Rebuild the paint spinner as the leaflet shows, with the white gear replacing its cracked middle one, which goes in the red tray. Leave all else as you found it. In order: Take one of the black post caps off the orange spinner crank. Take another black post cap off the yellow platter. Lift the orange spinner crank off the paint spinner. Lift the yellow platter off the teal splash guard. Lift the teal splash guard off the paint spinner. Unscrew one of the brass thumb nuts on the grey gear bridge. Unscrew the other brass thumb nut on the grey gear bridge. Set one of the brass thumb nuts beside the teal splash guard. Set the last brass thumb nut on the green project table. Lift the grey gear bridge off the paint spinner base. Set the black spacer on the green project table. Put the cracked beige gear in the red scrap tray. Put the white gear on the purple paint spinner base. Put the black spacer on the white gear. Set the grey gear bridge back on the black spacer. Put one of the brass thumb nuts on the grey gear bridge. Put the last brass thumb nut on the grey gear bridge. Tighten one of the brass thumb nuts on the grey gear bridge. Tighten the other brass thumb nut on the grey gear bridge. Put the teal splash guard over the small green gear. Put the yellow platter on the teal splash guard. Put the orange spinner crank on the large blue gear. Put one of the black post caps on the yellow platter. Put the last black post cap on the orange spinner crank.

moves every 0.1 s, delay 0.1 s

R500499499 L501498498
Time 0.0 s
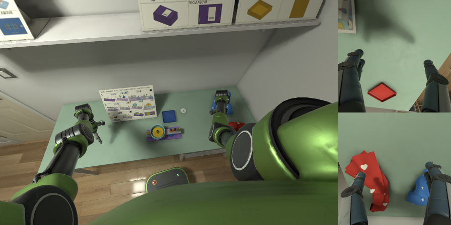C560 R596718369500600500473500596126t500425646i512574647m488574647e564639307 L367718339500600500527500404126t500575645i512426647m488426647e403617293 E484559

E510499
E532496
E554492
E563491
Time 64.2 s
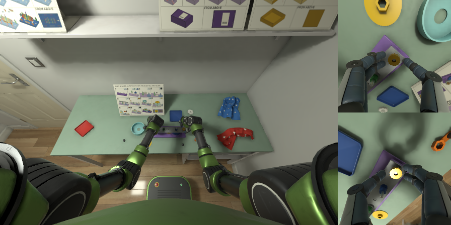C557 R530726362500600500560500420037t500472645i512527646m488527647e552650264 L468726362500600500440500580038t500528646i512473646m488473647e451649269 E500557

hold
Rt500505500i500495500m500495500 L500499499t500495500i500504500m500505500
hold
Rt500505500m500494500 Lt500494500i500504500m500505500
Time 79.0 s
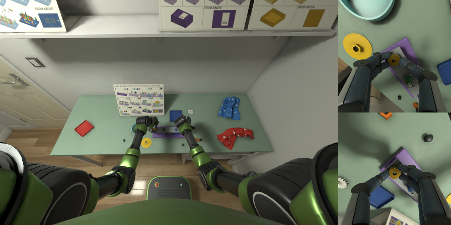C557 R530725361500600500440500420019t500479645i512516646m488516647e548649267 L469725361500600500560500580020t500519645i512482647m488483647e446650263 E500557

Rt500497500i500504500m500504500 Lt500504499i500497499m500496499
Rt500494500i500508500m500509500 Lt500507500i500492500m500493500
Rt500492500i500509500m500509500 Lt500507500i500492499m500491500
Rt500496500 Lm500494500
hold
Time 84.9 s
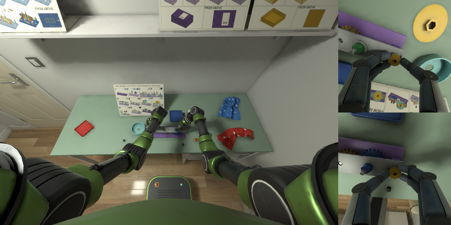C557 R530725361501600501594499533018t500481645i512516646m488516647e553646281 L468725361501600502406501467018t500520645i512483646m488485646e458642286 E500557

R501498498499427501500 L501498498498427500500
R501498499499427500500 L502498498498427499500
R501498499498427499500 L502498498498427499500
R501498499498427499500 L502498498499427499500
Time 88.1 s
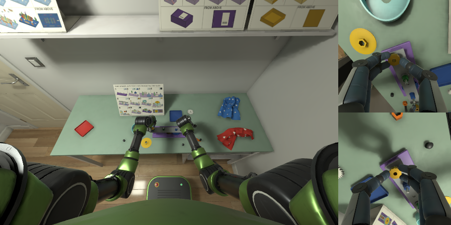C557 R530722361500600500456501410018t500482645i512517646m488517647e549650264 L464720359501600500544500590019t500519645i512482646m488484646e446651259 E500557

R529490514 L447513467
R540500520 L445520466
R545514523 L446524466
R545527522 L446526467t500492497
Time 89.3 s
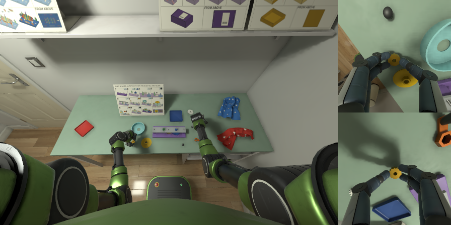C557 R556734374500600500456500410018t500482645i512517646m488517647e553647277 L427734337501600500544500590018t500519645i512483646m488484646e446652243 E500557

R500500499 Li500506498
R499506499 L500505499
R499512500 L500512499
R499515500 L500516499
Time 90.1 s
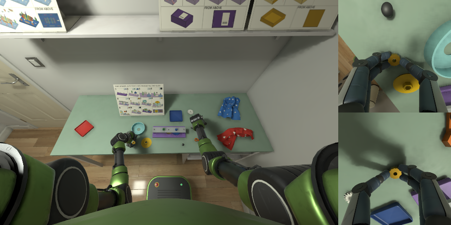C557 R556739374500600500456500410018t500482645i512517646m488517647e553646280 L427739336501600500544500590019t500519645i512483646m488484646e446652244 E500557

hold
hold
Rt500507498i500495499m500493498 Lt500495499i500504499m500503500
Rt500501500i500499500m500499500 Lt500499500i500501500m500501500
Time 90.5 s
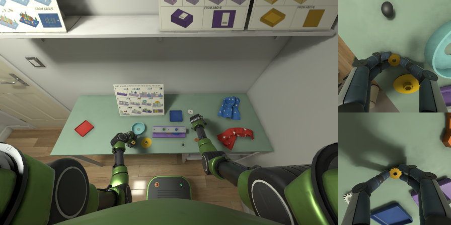C557 R556739374500600500456501410018t500482645i512517646m488517647e553646280 L427739336501600500544500590019t500519645i512483646m488484646e445652245 E500557

Rt500499500i500501500m500501500 Lt500501500i500499500m500499500
Rt500498500i500502500m500503500 Lt500503500i500497500m500498500
Rt500497500i500504500m500504500 Lt500504500i500496500m500496500
Rt500494500i500507500m500508500 Lt500506500i500493500m500492500
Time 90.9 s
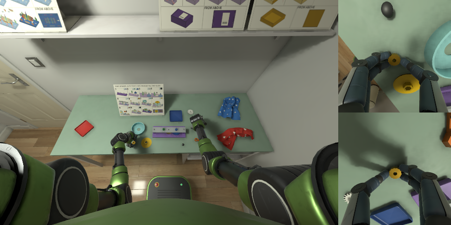C557 R556739374500600500456501410022t500479645i512519646m488519647e553646280 L427739336501600500544500590023t500522645i512480647m488482646e445652245 E500557

Rt500492500i500508500m500508500 Lt500514500i500485500m500484500
Rt500495500m500506500 Lt500516500i500483500m500481500
hold
Rm500501500
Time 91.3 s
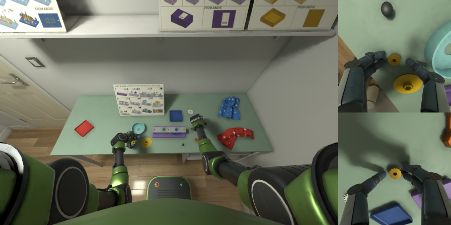C557 R556739374500600500456501410037t500472645i512526647m488527647e553646280 L427739336501600500544500590052t500535645i512466647m488467647e445652245 E500557

hold
hold
R500495499 L500497499502500501500
R500484498 L500490499507500502500
R500473493502500500500 L501483498512500503500
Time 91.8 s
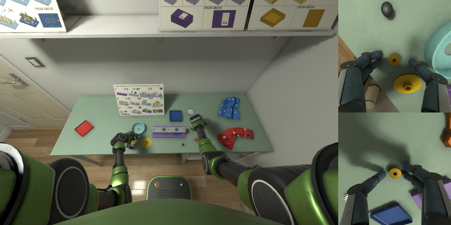C557 R556739374500600500456501410037t500472645i512527647m488527647e553646280 L427739336500600500544500590061t500540645i512462647m488461646e446652244 E500557

R499466482507499501500 L501478497516500503500
R498465471512499500500 L501479496515508504500
R497466461516499500500 L500485497510528506500
R497470461515499500500 L500492498504549510500
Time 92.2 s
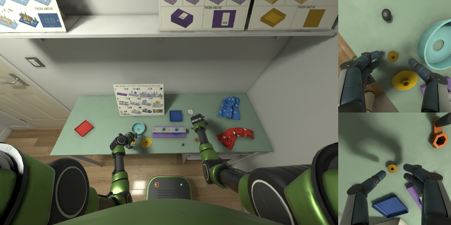C557 R555730370500600506457506410037t500472645i512527647m488527647e553649268 L427733336497599514546489588061t500540645i512462647m488461646e449651236 E500557

R498480472511499500500 L499497500500564512500
R498489486 L500499501498570513500
L500500501497572513500
L500499501496572513500
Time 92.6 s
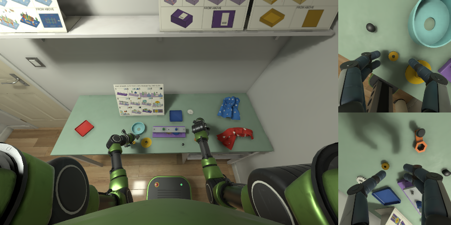C557 R555723362500598520458518411037t500472645i512527647m488527647e554652252 L426732337495598520588495547061t500540645i512462647m488461646e447651243 E500557

L501499499496572514500
L501499498496573514500
L501499498496573514500
L500499498495572514500
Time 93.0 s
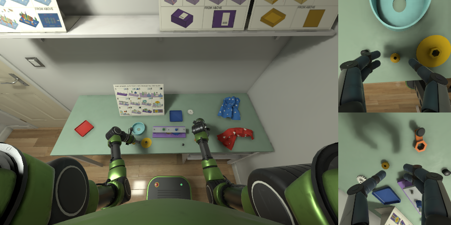C557 R554723361500598520458518411037t500472645i512527647m488527647e555652250 L427732336495598521595511470061t500540645i512461647m488461646e443652252 E500557

L500499499495572515500
L500499500495572515500
L501499499496572515500
L501498499496572515500
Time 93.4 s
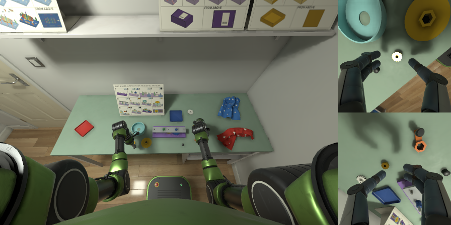C557 R554722361500598520458518411037t500472645i512527647m488527647e555652250 L426732336496598521542520412061t500540645i512461647m488461646e441651260 E500557

L501498498496572515500
L501499498496572515500
L501499499497572515500
L500500498497572515500
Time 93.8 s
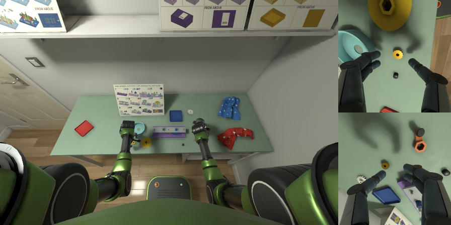C557 R554722361500598520458518411037t500472645i512527647m488527647e554652250 L427732337496598520464518409061t500540645i512461647m488461646e443651258 E500557

L500499498497572515500
L500499498497573515500
L500499499497573515500
L500499498498572515500
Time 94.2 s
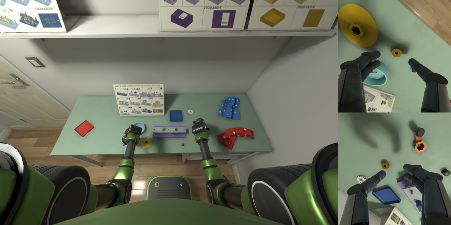C557 R554722361500598520458518411037t500472645i512527647m488527647e554652250 L427732337497598520407505463061t500540645i512461647m488461646e444652249 E500557

L500499498498572515500
L508496501499567514500
L526488508500554510500
L545480515501540506500
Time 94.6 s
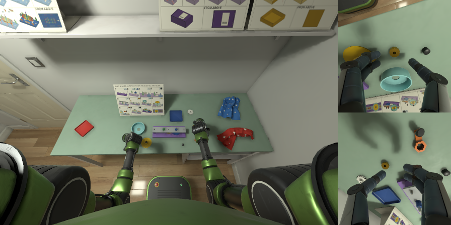C557 R554722361500598520458518411037t500472645i512527647m488527647e554652250 L427732337497598518409490540061t500540645i512461647m488461646e444651238 E500557

L559475520501531502500
L565474521501527501500
L567474522501525500500
L568475522500525500500
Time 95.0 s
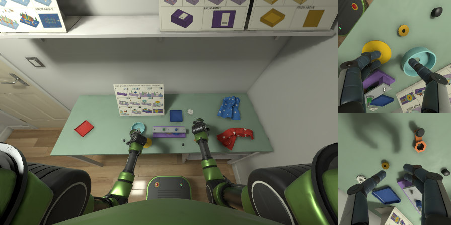C557 R554723361500598520458518411037t500472645i512527647m488527647e554652251 L443725342499598519433485573061t500540645i512461647m488461646e442651236 E500557

L568478522500525500500
L569481522500526500500
L569485522500526500500
L569489522500526500500
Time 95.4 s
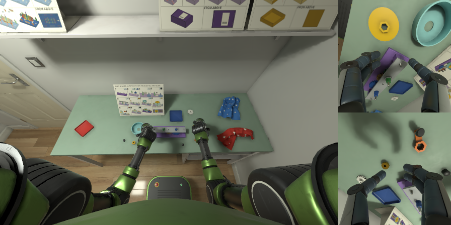C557 R554722361500598520458518411037t500472645i512527647m488527647e554652250 L464718350503598519456484588061t500540645i512461647m488461646e442651243 E500557

L569493522501525500500
L567496521500525501500
L561499520497523502500
L550501517493519504500
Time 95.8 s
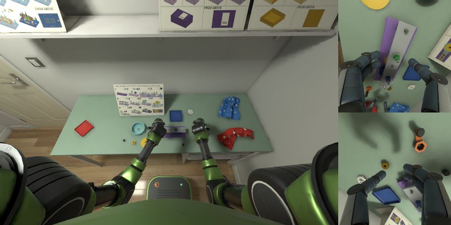C557 R554723361500598520458518411037t500472645i512527647m488527647e554652250 L486715357507598518482483597061t500540645i512461647m488461646e447652253 E500557

L533504512486512506500
L518504507484506507500
hold
L503501500493501503500
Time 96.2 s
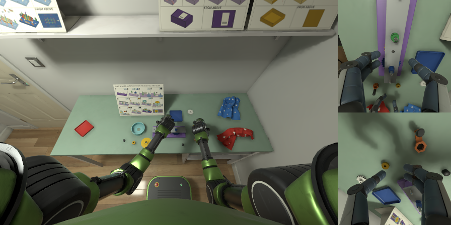C557 R554723361500598520458518411037t500472645i512527647m488527647e554652250 L499717361503600506499494600061t500540645i512461647m488461646e454649266 E500557

hold
hold
L499499498
hold
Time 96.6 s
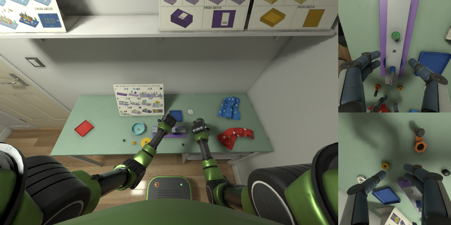C557 R554722361500598520458518411037t500472645i512527647m488527647e554652250 L499717361500600500500500600061t500540645i512461647m488461646e456648270 E500557

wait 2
L499500500
R499499500
hold
L499500499
hold
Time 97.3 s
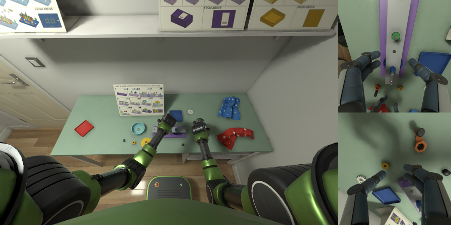C557 R554722361500598520458518411037t500472645i512527647m488527647e554652250 L499717361500600500500500600061t500540645i512461647m488461646e456648270 E500557

hold
L500509499
L500519499
L500527499
L499529499
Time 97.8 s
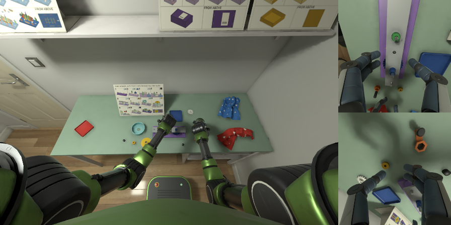C557 R554722361500598520458518411037t500472645i512527647m488527647e554652250 L499719361500600500500500600061t500540645i512461647m488461646e457648270 E500557

L499525499
L499520499
L500512499
hold
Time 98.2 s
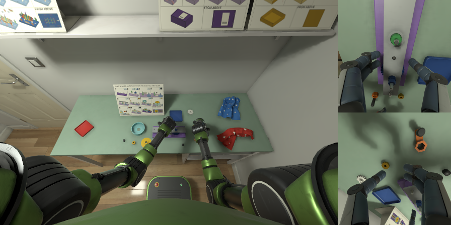C557 R554722361500598520458518411037t500472645i512527647m488527647e554652250 L499728361500600499500501600061t500540645i512461647m488461646e458648272 E500557

hold
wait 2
Lt500495500i500505500m500505500
hold
Lt500495500i500505500m500505500
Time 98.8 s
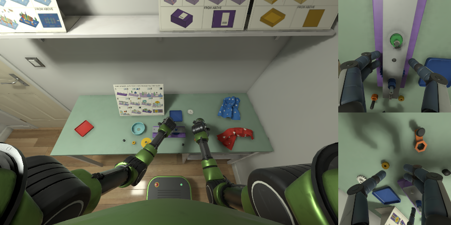C557 R554722361500598520458518411037t500472645i512527647m488527647e554652250 L499730361500600500500500600060t500539645i512462647m488462646e458647272 E500557

Lt500495500i500505500m500505500
Lt500495500i500505500m500505500
Lt500495500i500505500m500505500
Lt500495500i500505500m500505500
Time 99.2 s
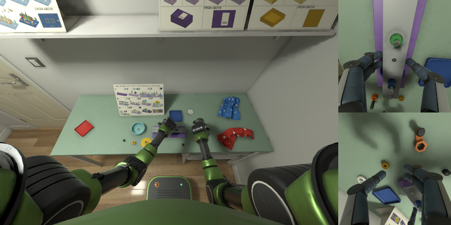C557 R554722361500598520458518411037t500472645i512527647m488527647e554652250 L499730361500600500500500600048t500533645i512468647m488468646e458647272 E500557

Lt500497500i500503500m500502500
Lt500491498i500507498m500506499
Lt500485496i500512497m500511498
L499497499t500484495i500513497m500513497
L499493499t500483495i500514497m500514497
L499489499
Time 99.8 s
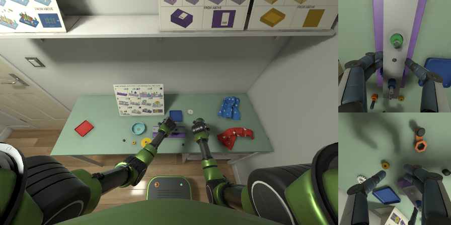C557 R554723361500598520458518411037t500472645i512527647m488527647e554652250 L499729361500600500500500600043t500530645i512470647m488469647e458647272 E500557

L499487499
L500484499
L500481499
L500477499
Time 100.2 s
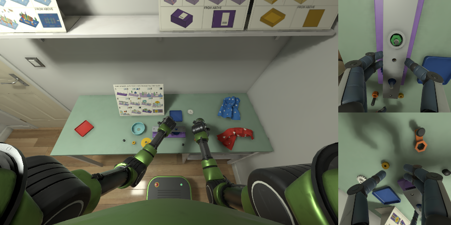C557 R554722361500598520458518411037t500472645i512527647m488527647e554652250 L499726361500600500500500600042t500529645i512470647m488469647e457648271 E500557

L500475499
L500477499
hold
hold
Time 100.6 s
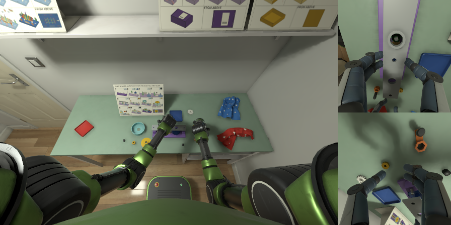C557 R554722361500598520458518411037t500472645i512527647m488527647e554652250 L499719361500600500500500600042t500529645i512470647m488469647e457648270 E500557

hold
hold
hold
R478493499498500500500t500501500i500499500m500498500 L481494499500497500500
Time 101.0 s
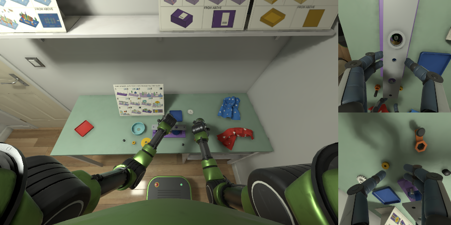C557 R554722361500598520458518411037t500472645i512527647m488527647e554652250 L499717361500600500500500600042t500529645i512470647m488469647e456648270 E500557

R456486500495500500500t500505499i500496499m500495499 L463490499500494500500
R437481500494500500500t500501500i500499500m500498500 L444491499500491500500
R429481500493500500500t500506499i500495499m500495499 L434494500500490500500
R426484500492500500500t500500501i500499501m500499500 L428498500500489500500
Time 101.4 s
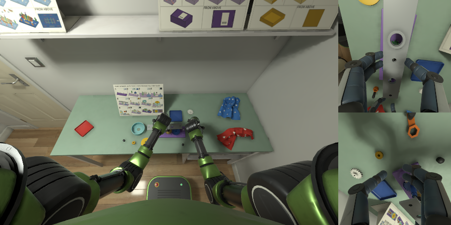C557 R541719361500599516458514411032t500475645i512525646m488524647e553652253 L488715361500600500494501600042t500529645i512470647m488469647e453649267 E500557

R425487500492500500500t500504499i500497499m500496499 L427500500500489500500
R425491500492500500500t500499501i500500501m500501501 L427502499500489500500
R426496500492500501500m500501500 L428503499501489501500
R431504499492500501500t500498501 L428507499501489501500
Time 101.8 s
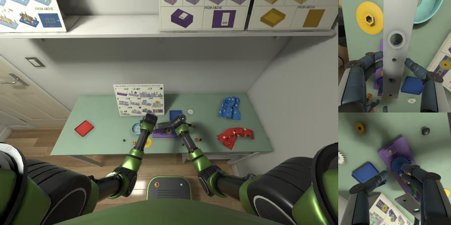C557 R518715362501600507458507410028t500477645i512523646m488522646e548650262 L465715362501600499482501598042t500529645i512470647m488470647e448651262 E500557

R440510499493500501500 L433511499500489501500
R458510499 L451510499
hold
hold
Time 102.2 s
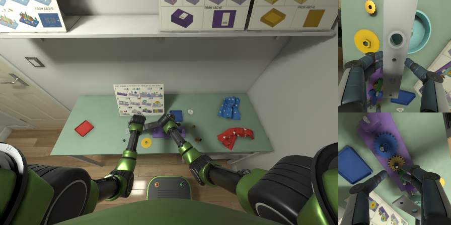C557 R500718361500600501457501410031t500476646i512524647m488523646e539647273 L446719362501600499472501596042t500529645i512470647m488470647e446651259 E500557

hold
hold
hold
L500499499
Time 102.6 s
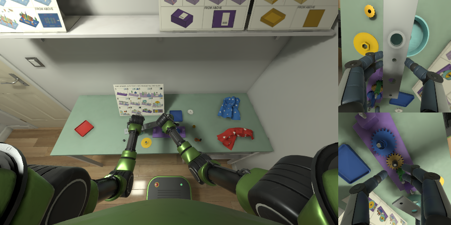C557 R499718361500600500457500410031t500476646i512524647m488524646e538646274 L444719362500600499471501596042t500529645i512470647m488470647e445651259 E500557

hold
R500505499
R501514499
R501523499
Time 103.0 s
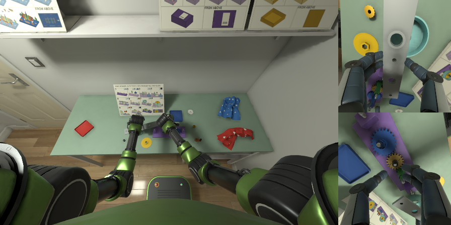C557 R499719361500600500457500410031t500476646i512524647m488524646e538646274 L444719362500600499471501596042t500529645i512470647m488470647e445651259 E500557

R501529499
R501528499
R501523499
R501515499
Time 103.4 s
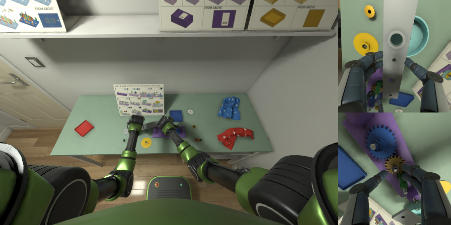C557 R499728361500600500457500410031t500476646i512524647m488524646e536645276 L444719362500600499471501596042t500529645i512470647m488470647e445651259 E500557

hold
hold
hold
hold
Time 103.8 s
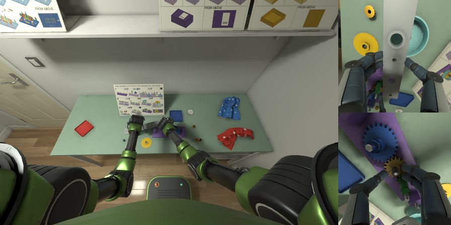C557 R499731362500600500457500410031t500476646i512524647m488524646e536645277 L444719362500600499471501596042t500529645i512470647m488470647e445651259 E500557

hold
hold
hold
R501500499
hold
hold
R501499499
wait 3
Rt500505500i500494500m500496501 Lt500485496i500515496m500515496
hold
Rt500506500i500494500m500495500
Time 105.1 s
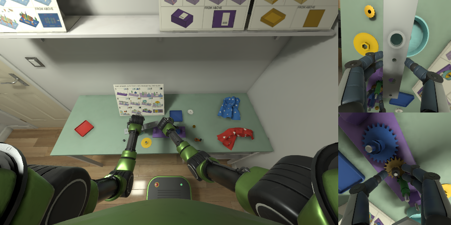C557 R499731361500600500457500410029t500476646i512523647m488523646e536645277 L444719362500600499471501596042t500529645i512470647m488470647e445651259 E500557

Rt500506500i500494500m500494500
Rt500506500i500494500m500494500
Rt500506500i500494500m500494500
Rt500506500i500494500m500494500
